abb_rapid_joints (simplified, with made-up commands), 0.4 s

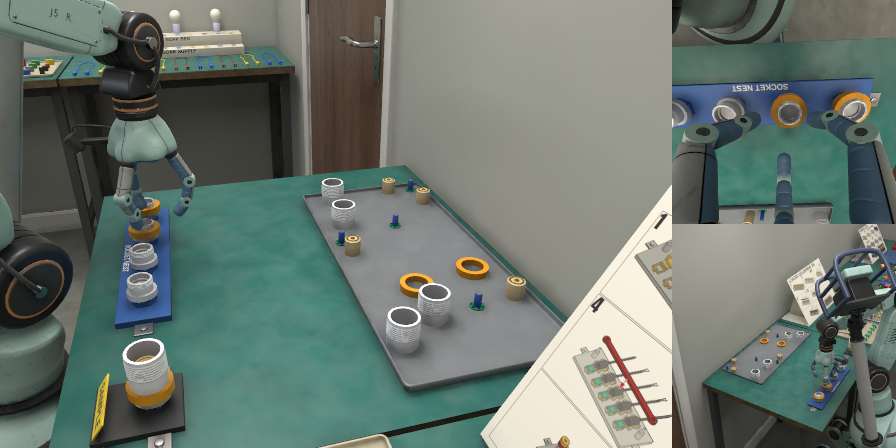R joints -46 -35 137 -10 69 -9, 164 121 70, -1 1 -100, 52 85 0, 61, tips 0 -38 146, 33 19 146, -33 19 146. Torso joints 23. Base. Camera 237 -691 444, 23 86 -46, 97 -26 0
MoveAbsJ [-46.5,-34.5,136.7,-10.1,68.6,-9.0], v10, fine, tool0;
g_MoveTo 60.6;
Set_thumb [0.0,-38.2,146.4];
Set_index [33.1,18.9,146.4];
Set_middle [-33.3,19.4,146.4];
Set_torso [23.0];
Set_base [0.0,0.0,0.0];

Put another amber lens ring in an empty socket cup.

MoveAbsJ [-24.0,-27.7,127.0,-5.8,68.1,-25.8], v300, fine, tool0;
g_MoveTo 61.0;
Set_thumb [0.0,-39.0,146.2];
Set_middle [-33.0,19.2,146.4];
Set_base [-0.1,0.1,0.0];
